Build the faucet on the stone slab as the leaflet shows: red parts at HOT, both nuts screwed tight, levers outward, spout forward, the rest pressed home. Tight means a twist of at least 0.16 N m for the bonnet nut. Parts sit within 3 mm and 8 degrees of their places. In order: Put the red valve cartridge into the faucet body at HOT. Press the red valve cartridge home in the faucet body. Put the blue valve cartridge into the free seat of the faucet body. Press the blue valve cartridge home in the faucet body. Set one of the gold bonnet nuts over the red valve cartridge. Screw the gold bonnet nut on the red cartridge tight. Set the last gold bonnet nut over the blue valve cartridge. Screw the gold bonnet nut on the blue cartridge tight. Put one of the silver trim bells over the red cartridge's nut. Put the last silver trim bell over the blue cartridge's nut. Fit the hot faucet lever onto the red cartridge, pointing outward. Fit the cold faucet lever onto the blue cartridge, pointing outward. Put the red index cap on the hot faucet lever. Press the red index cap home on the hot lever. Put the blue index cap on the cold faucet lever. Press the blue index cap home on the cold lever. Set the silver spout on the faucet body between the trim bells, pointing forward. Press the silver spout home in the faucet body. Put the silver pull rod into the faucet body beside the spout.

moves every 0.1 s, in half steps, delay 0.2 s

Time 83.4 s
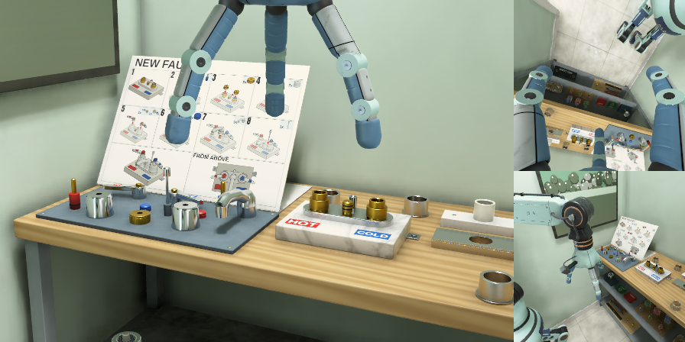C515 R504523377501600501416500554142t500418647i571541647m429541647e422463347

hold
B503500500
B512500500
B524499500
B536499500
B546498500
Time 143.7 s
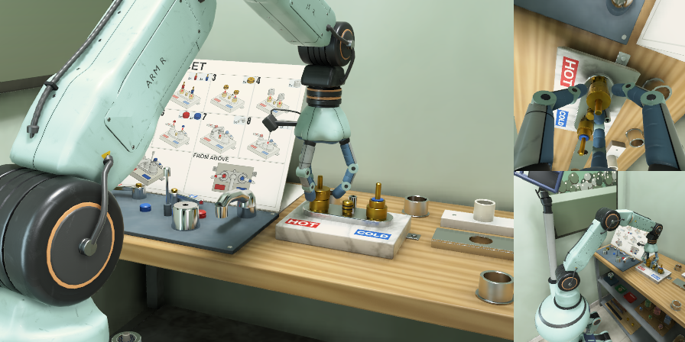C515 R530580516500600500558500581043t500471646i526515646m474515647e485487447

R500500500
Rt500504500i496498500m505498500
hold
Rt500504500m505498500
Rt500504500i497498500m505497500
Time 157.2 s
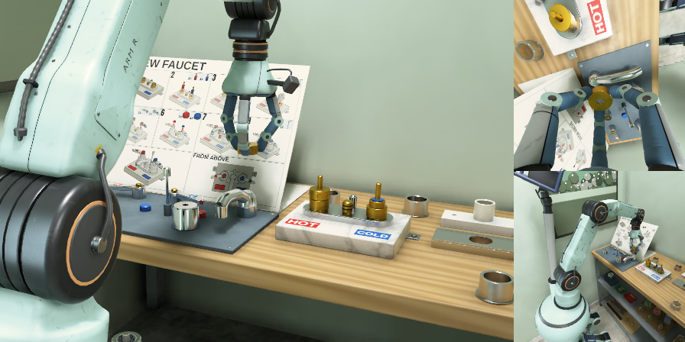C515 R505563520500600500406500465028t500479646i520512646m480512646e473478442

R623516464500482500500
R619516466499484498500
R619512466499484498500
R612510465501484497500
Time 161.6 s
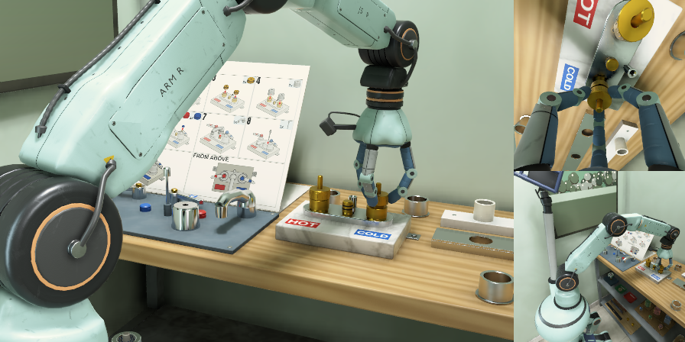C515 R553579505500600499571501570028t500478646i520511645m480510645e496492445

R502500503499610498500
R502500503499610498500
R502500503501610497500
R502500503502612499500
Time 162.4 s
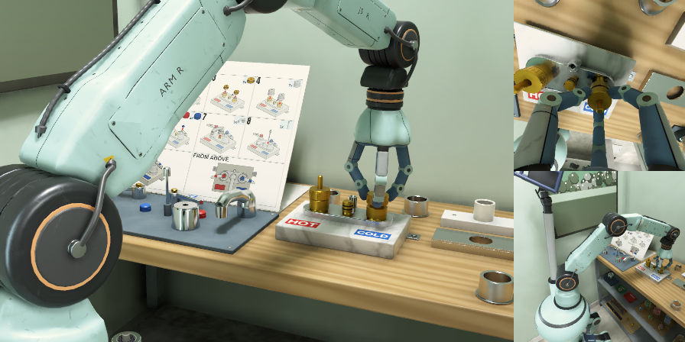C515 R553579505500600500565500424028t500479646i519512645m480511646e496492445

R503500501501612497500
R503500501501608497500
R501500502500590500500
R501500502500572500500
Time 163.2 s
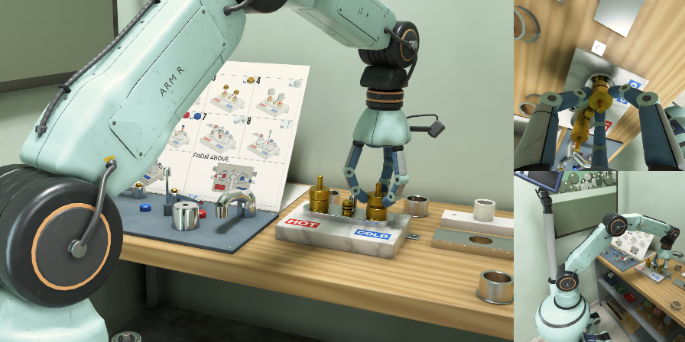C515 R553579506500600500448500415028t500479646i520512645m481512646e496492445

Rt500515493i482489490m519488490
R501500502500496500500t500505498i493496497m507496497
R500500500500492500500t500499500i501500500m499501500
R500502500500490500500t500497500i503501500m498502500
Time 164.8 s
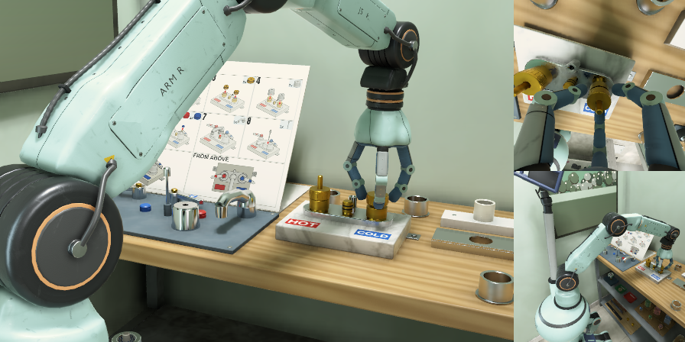C515 R553579506500600500590500456042t500471647i526515647m475515646e496492445

R500500500501380502500
R500500500499382503500
R500500500500382500500
R500500500500382500500
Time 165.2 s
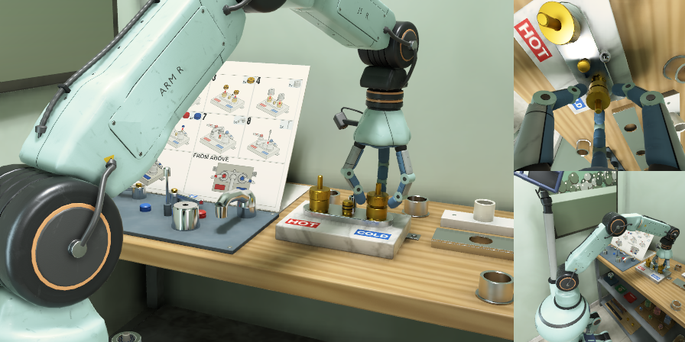C515 R553579506500600501591500541043t500470647i526515647m474515647e496492445

R500500500500382500500
R501500502500384500500
R500500500500382500500
R500500500500382500500
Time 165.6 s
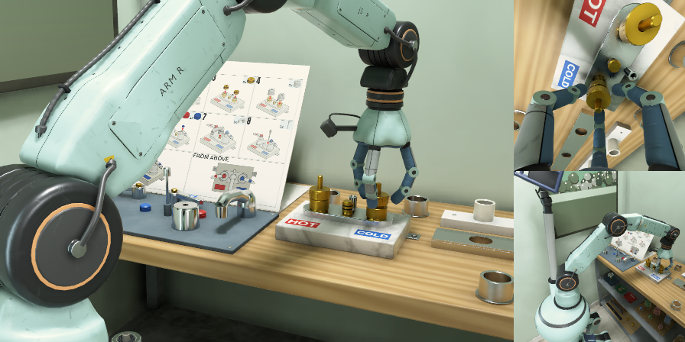C515 R553579506500600500527500596043t500470647i526515647m474515647e496492445

R500500500500382500500
R500500500500380500500
R500500500498384501500
R500500500498382501500
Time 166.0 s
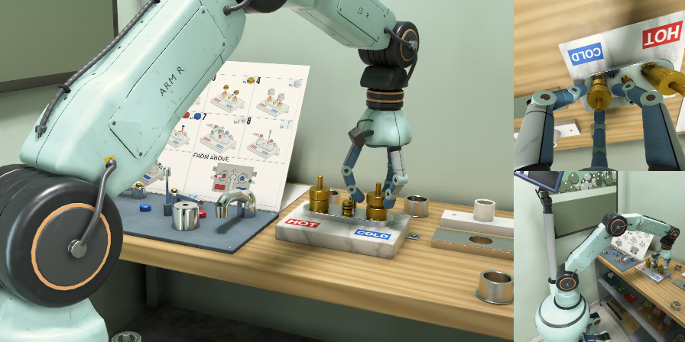C515 R553579506500600501443500582043t500470647i526515647m474515647e496492445

R500500500501382502500
R500500500501380502500
R500500500500386500500
R498500501500404500500
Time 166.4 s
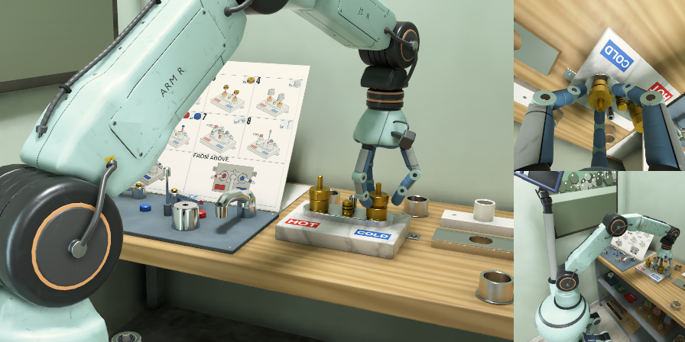C515 R553579506500600500400500508043t500470647i526515647m474515647e496492445

R498500501500424500500
R500500500500456500500
R502500499500486500500
hold
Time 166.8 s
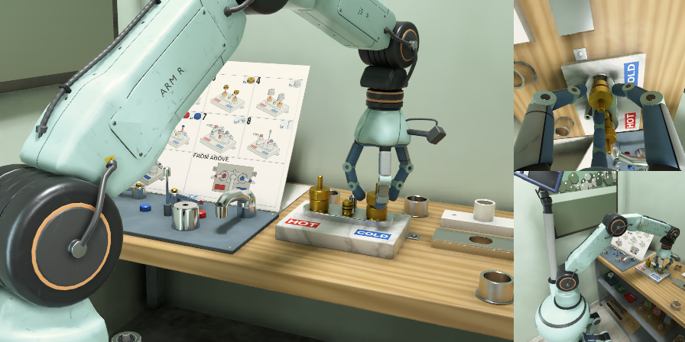C515 R553579506500600500416500446043t500470647i526515647m474515647e496492445

R500500500
Rt500505500i495497500m505497500
R500500500500504500500
R500500500500508500500t500505500m505497500
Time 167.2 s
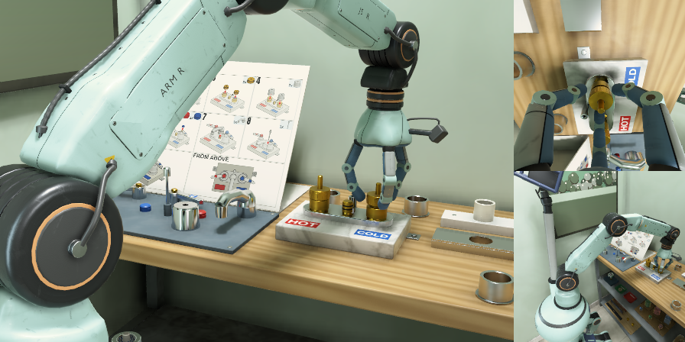C515 R553579506500600500417500444042t500471647i525515647m475515647e496492445

R500500500500510500500t500505500m505497500
R500500500500508500500t500505500i500500499m501499499
R500500500500508500500t500505500m501499499
R500500500500514500500t500503499i494497498m507496497
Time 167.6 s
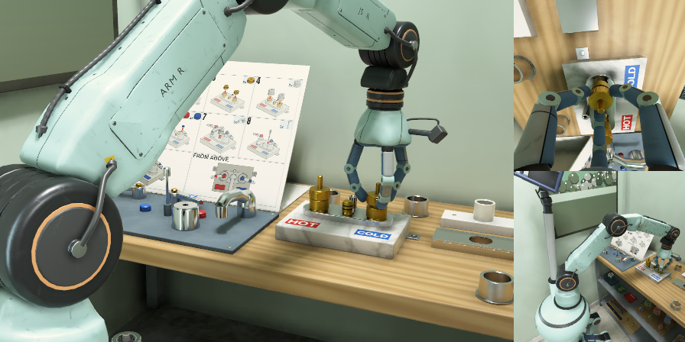C515 R553579506500600500414500449032t500477647i523513647m479512648e496492445

R500500500500536500500t500511495i483491493m517490492
R500500500500560500500t500518490i474486486m526485485
R500500500500586500500t500521489i472485484m528483483
R500500500500608500500t500515493i479489490m520487489
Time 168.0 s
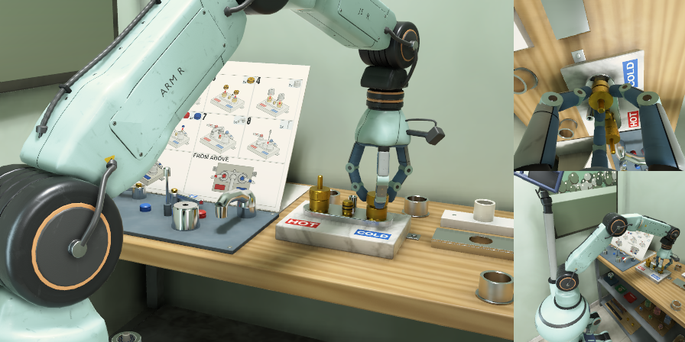C515 R553579506500600500404500473029t500479646i522512646m481512646e496492445

R498500501499616498500i478489489m520487489
R498500501499616498500t500517492i475488487m522486487
R498500501500618500500t500520490i473487485m525485485
R498500501500618500500t500521489i472487484m526485484
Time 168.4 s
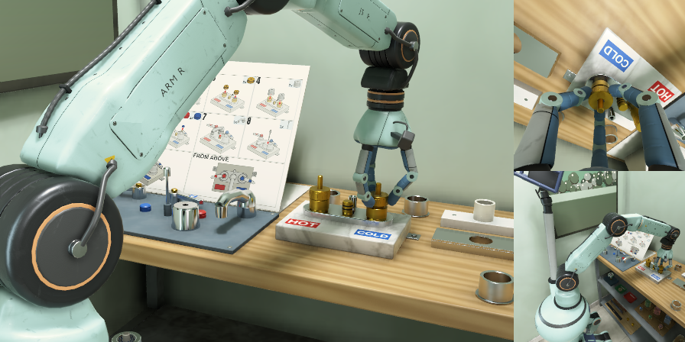C515 R554580505500600500415500552029t500479646i522511646m481511646e496492445

R499500503500616500500
R499500503499616498500
R499500503499618498500
R498500504502616499500
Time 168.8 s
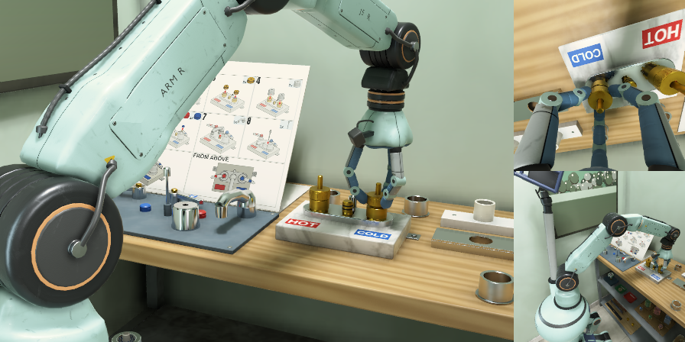C515 R554580505500600500485500599028t500478646i521510646m482511646e496492445

R498498504502618499500
R500498504500618500500
R500500504500618500500
R500500504499616498500
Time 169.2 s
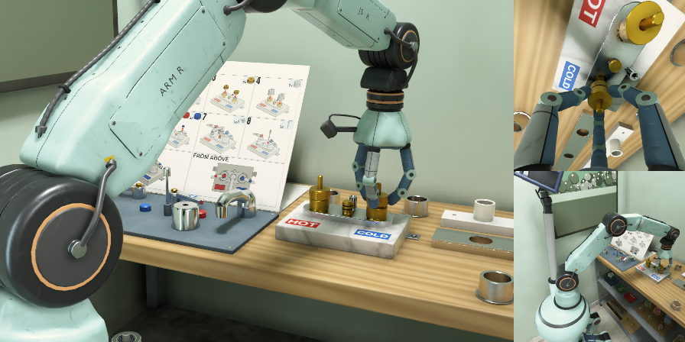C515 R553580505500600500566500575028t500478646i521510646m481510646e496492445

R500500504499618498500i474488485
R500500504502616499500
R502500503502618499500
R502500503501618497500
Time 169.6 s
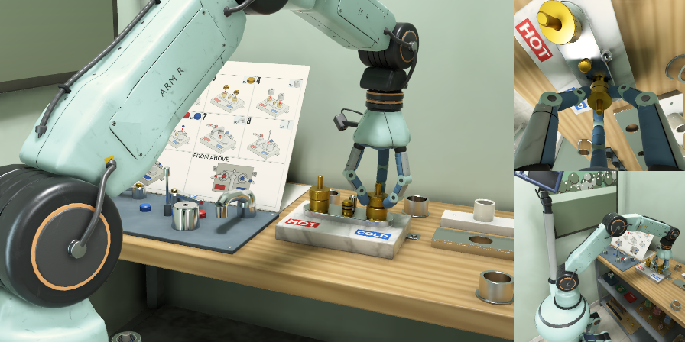C515 R553580505500600500600500497028t500478646i520511646m480510647e496492445

R502500503499618498500
R502498503500616500500
R504498502502616499500i475486486m528487483
R504500502501616497500
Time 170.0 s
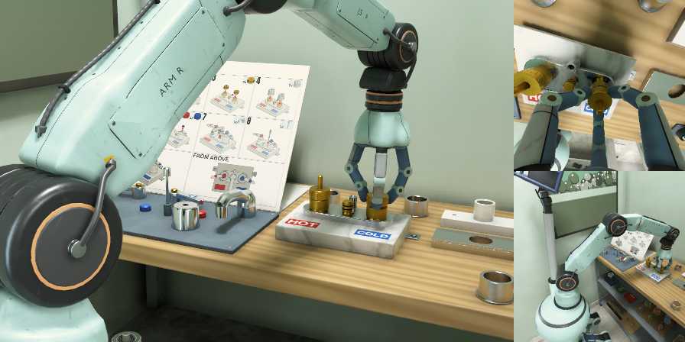C515 R553580505499600500562500422028t500479646i519512646m480510647e496492445

R501500502499618498500
R503500501499614498500
R503500501500596500500
R503498501502576499500
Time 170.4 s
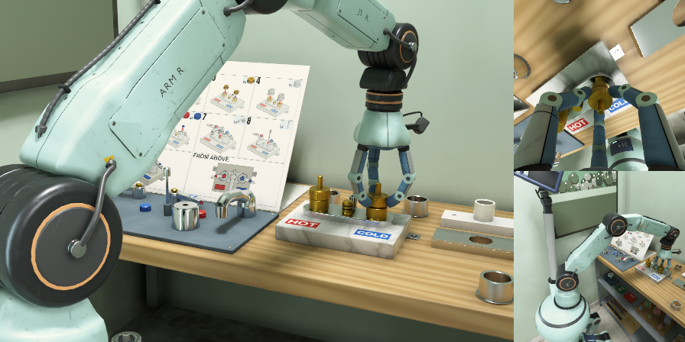C515 R553580505500600500481500402028t500479646i520512646m480511647e496492445

R503500501502544499500
Rt500519491i477486487m526487486
Rt500520489i474485484m528485483
hold
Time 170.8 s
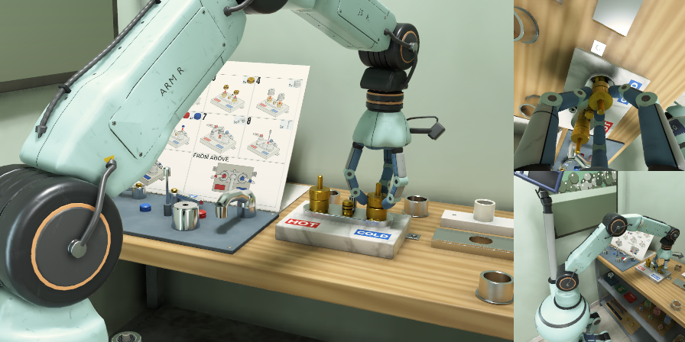C515 R553580506500600501448500415028t500479646i521512646m481511647e496492445

Rt500516492i480488489m522488488
R500498500499496498500t500505498i493496497m508496497
R500498500499492498500t500499500i501500500m499500500
R502500499500490500500t500497500i503501500m497502500
R502500499500486500500t500495500i504502500m496503500
R500500500500464500500t500493500i505503500m495504499
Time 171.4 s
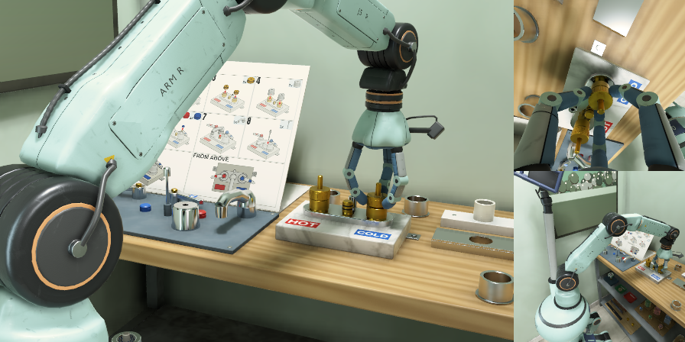C515 R553580506500600500451500413032t500478646i522513647m479512647e496492445

R500500500501438502500i503502500
R500500500501412502500i501501500m498501500
R500500500500394500500
R500500500500386500500
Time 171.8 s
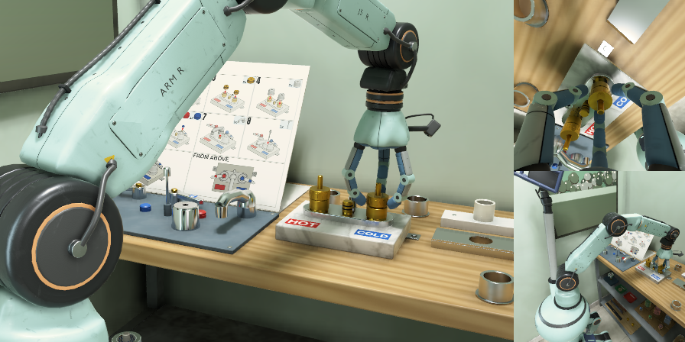C515 R553580505500600500483500401043t500471646i526515647m474515646e496492445

R500500500500382500500
R500500500501382502500
R500500500501382502500
R500500500500380500500
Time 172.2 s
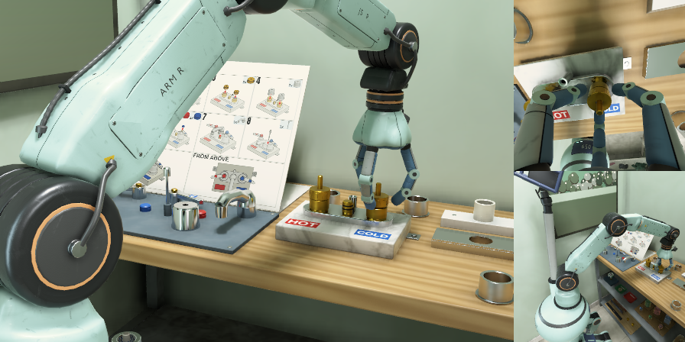C515 R553580505500600500562500422044t500470646i526515647m474515647e496492445

R500500500500384500500
R500500500500384500500
R500500500501382502500
R500500500501382502500
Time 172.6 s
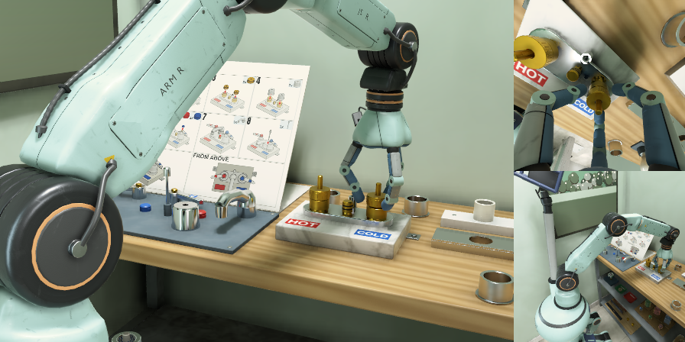C515 R553580506500600500600500499043t500470646i526515647m474515647e496492445

R500500500500380500500
R500500500500382500500
R500500500500384500500
R500502500500384500500
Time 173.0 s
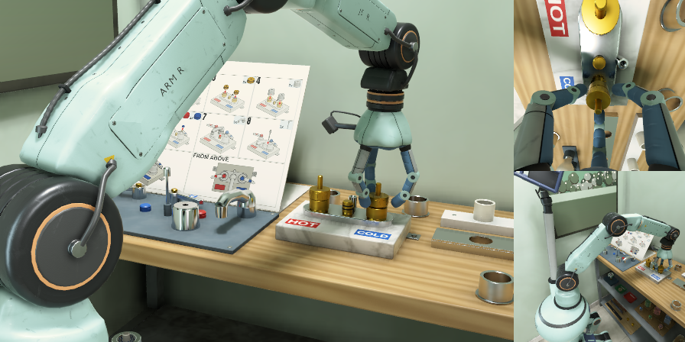C515 R553580505500600501564499576043t500470646i526515647m474515647e496492445

R500500500500382500500
R500500500500382500500
R500500500500384500500
R500500500500382500500
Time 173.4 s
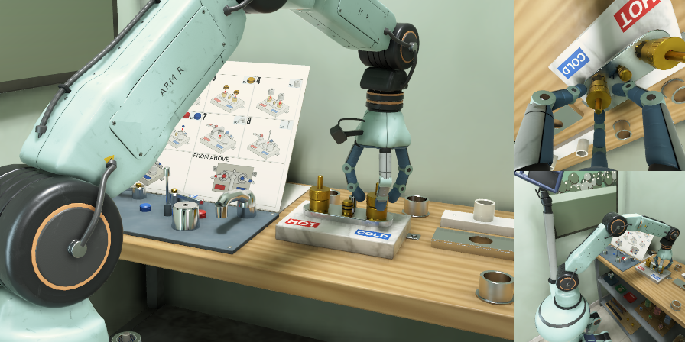C515 R553580505500600501483499598043t500470646i526515647m474515647e496492445

R500500500500382500500
R500500500500382500500
R500500500500382500500
R500500500500384500500
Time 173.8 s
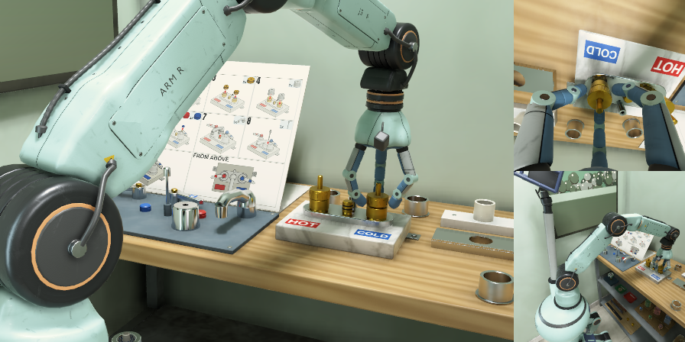C515 R553580505500600501413500549043t500470646i526515647m474515647e496492445

R500500500500386500500
R500500500500402500500
R500500500500424500500
R500500500500458500500
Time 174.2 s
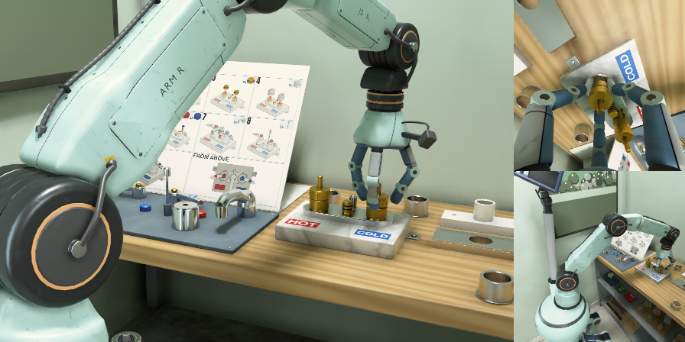C515 R553580505500600500405500468043t500470646i526515647m474515647e496492445

R500500500500486500500
hold
hold
R500500500500504500500t500504501i496498500m505497500
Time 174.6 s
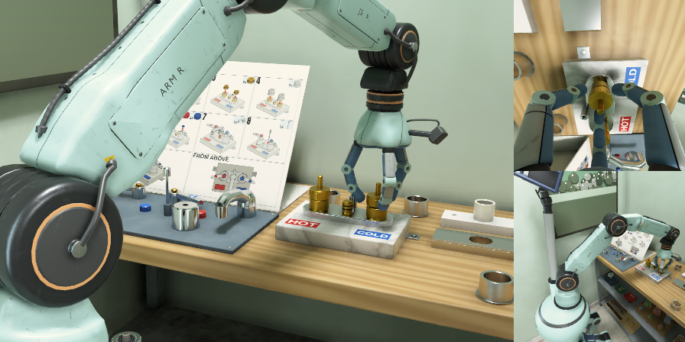C515 R553580505500600500418500443043t500470646i526515647m474515647e496492445

R500500500500508500500
R500500500500510500500t500504500i496498500m505497500
R500500500500510500500t500506500i496498500m505497500
R500500500500510500500t500506500i496498500m505497500
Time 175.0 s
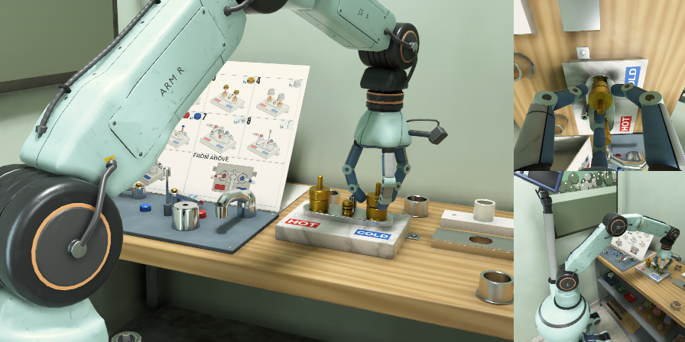C515 R553580505500600500415500447036t500474647i523513647m478513647e496492445

R500500500500514500500i499500500m501500500
R501500502500534500500t500504498i495497498m506496497
R500500500500560500500t500511494i484492492m516490491
R500502500500588500500t500519490i474486485m525484484
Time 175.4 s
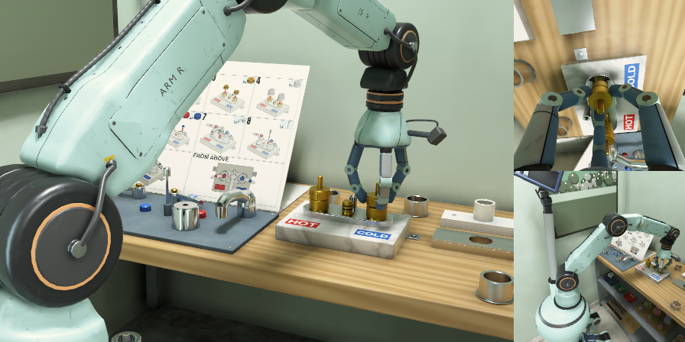C515 R553580505500600500410500456032t500478648i522512647m479513648e496492445

R500500500500608500500t500515493i478489489m521486489
R500498500500614500500t500515493m520487489
R498498501499614498500t500517492i476488487m522486487
R498498501499618498500t500520490i473487485m525484485
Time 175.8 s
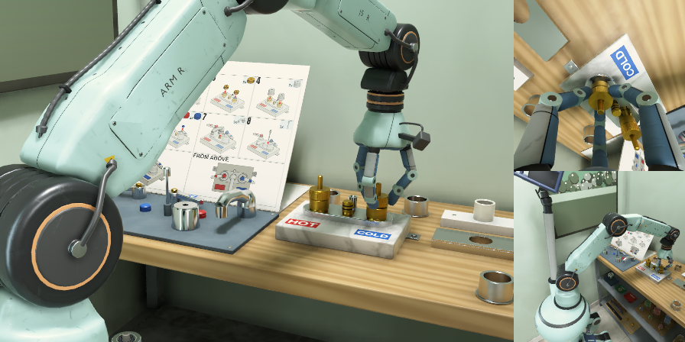C515 R553580505500600500403500522029t500479646i521511646m481512646e496492445

R499498503500620500500t500521490i472487484m526484484
R499498503500618500500
R499498503500616500500m525484484
R499500503500616500500
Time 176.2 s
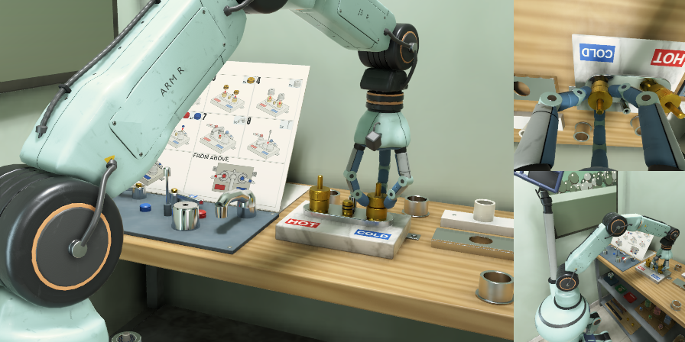C515 R554580505500600500455500589028t500478646i521511646m482511646e496492445

R499500503500618500500
R499498503500616500500
R500498504502616499500
R500498504501618497500
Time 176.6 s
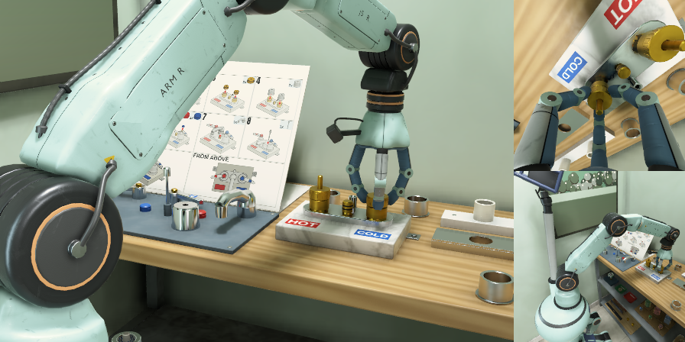C515 R553580505500600500538500592028t500478646i520511646m481510646e496492445

R500500504499620498500
R500500504500616500500
R502498503502618499500t500522489i475487486m527486484
R502498503502616499500
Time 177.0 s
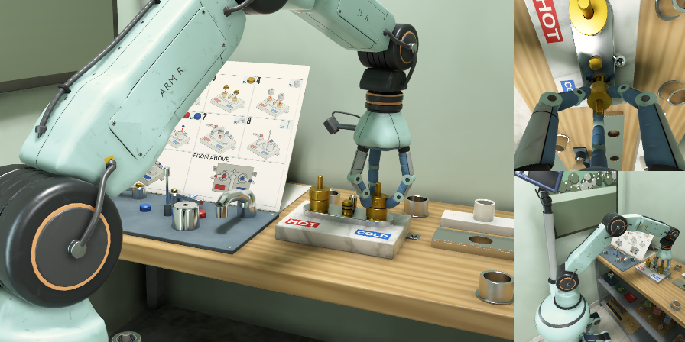C515 R553580505500600499596500529028t500478647i519511646m480509647e496492445

R502500503501618497500m528487483
R502500503499616498500
R502498503500618500500
R501500502502616499500
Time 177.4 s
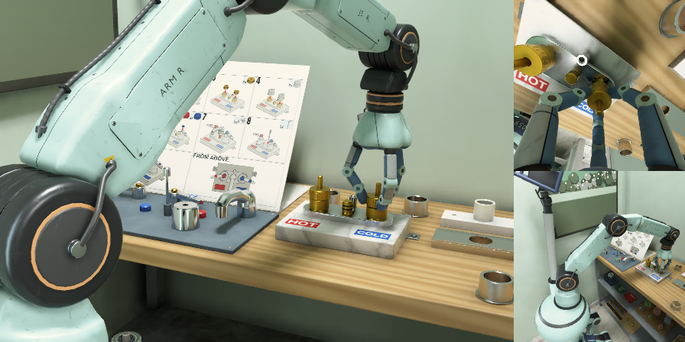C515 R553580505500600500584500446028t500478646i519512646m480510647e496492445

R503500501501618497500
R501498502499618498500i476485485
R501500502499614498500
R503500501500598500500
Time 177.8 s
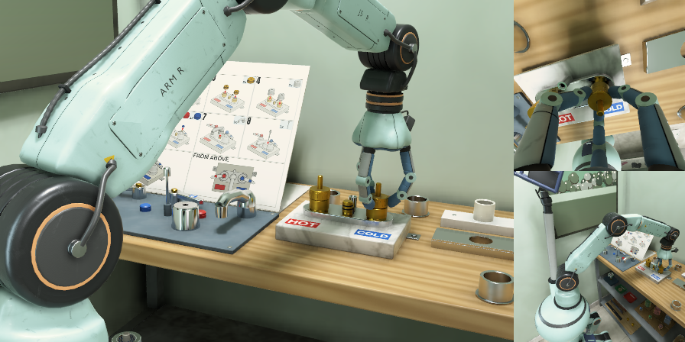C515 R553580505500600500513500401028t500479646i519512646m480511647e496492445

R501498502500574500500
R501500502500542500500
hold
hold
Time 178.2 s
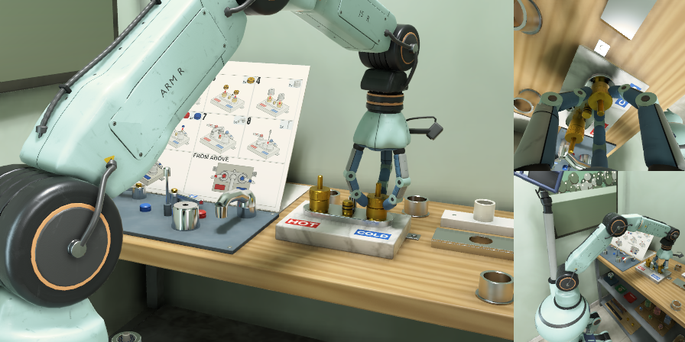C515 R553580506500600500450500413028t500479646i520512646m481512647e496492445

R500498500500496500500t500515493i479488489m521488488
R500498500500492500500t500505498i493496497m508496497
R500500500500490500500t500499500i501500500m499501500
R500500500500486500500t500497500i503501500m498502500
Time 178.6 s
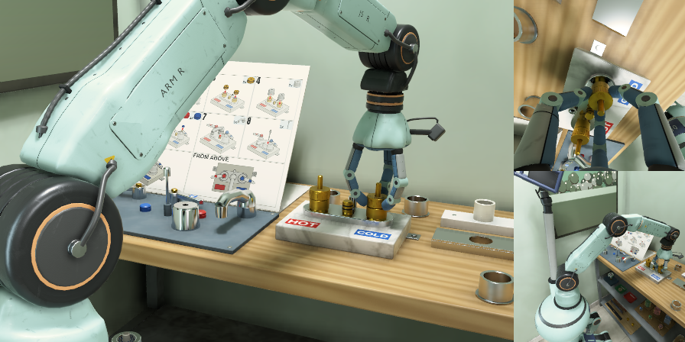C515 R553580506500600500449500414028t500479646i520512646m480512647e496492445

R500500500500468500500t500495500i504502500m496503500
R500500500500446500500t500493500i505502500m495503500
R500500500500424500500
R500500500500406500500i501501500m498501500
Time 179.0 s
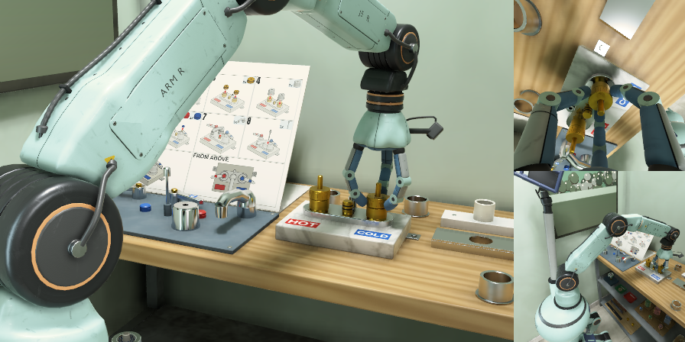C515 R553580506500600500466500406036t500475646i524514647m477514647e496492445

R500500500500398500500
R500500500501398502500
R500500500501396502500
R502500499500396500500i500499500
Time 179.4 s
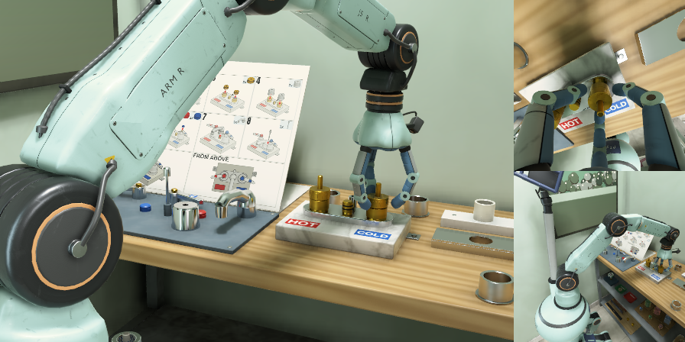C515 R553580506500600500535500406044t500470646i526515647m474515647e496492445

R500500500500396500500
R500500500501394502500
R500500500501398502500
R500500500500398500500
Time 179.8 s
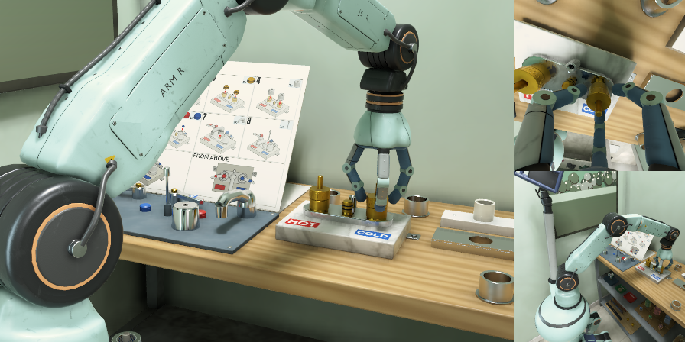C515 R553580506500600500591500458043t500470646i526515647m474515647e496492445

R500500500500396500500
R500500500500398500500
R500500500500412500500
R500500500500434500500
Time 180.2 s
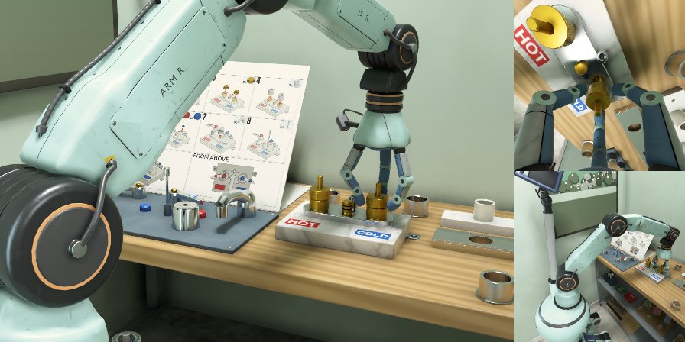C515 R553580506500600500595500533043t500470646i526515647m474515647e496492445

R500500500500462500500
hold
hold
hold
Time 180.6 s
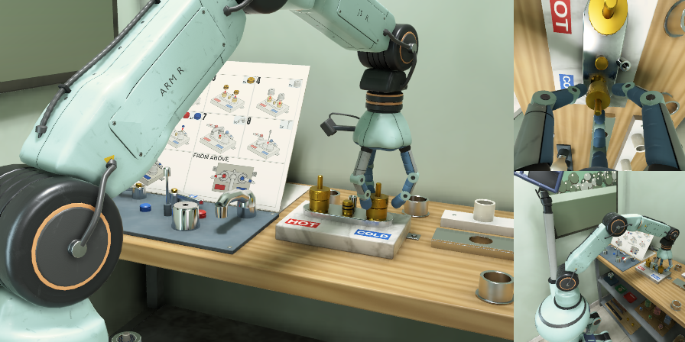C515 R553580506501600500574499568043t500470646i526515647m474515647e496492445

Rt500505500i495498500m505496499
hold
Ri495498500m505497500
Rt500499500i495497500m504498500
Rt500499500i495497500m504498500
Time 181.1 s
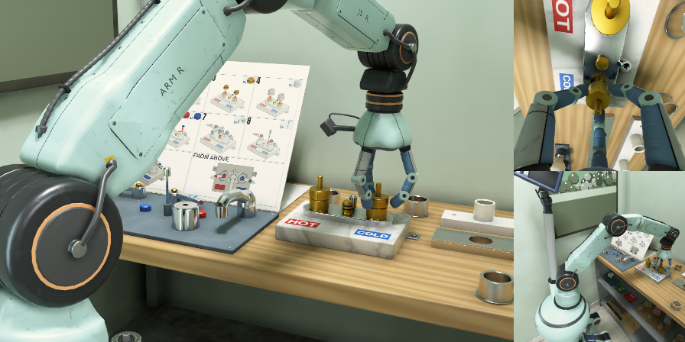C515 R553580506501600500574499567035t500474647i522513647m478513646e496492445

Ri495497500m500500499
Rt500506498i493496497m507496497
Rt500517494i481489489m520489490
Rt500520491i477486485m525486486
hold
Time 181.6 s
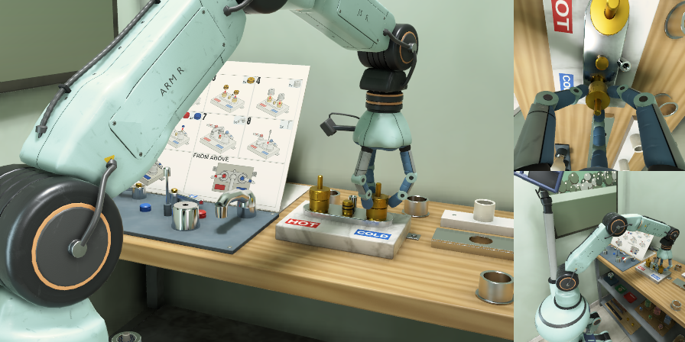C515 R553580506501600500574499567030t500475646i518511647m480511646e496492445

R500500500500512500500t500518492
R500500500500536500500
R500498500500564500500
R500498500500586500500
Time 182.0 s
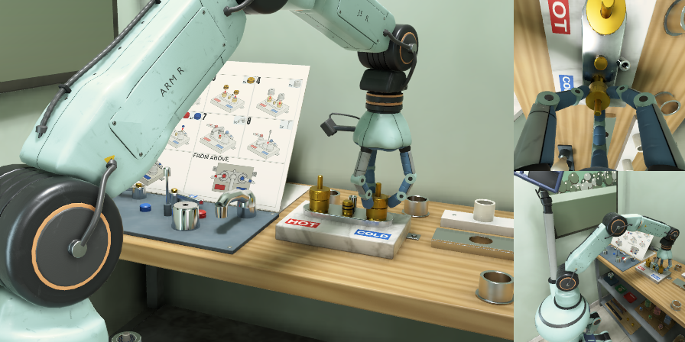C515 R553580506501600500581499558029t500475646i518510646m481512646e496492445

R498500501500598500500
R498500501500600500500t500520491i474487484m525484484
R498498501500602500500t500519491i476487485m524484485
R498498501500600500500t500521490i473486482m527483482
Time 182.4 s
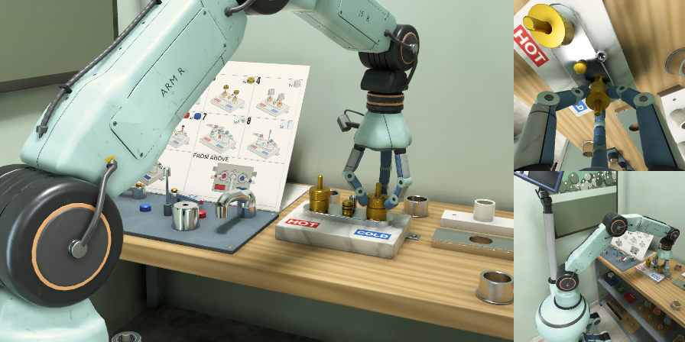C515 R554580505500600500600500493029t500476646i518510646m481512646e496492445

R499498503500600500500t500524488i471484479m530481479
R498498504502602499500i469484478m531480478
R499498503501592497500t500524488i468486478m529477478
R499498503499576498500i467488478m527474478
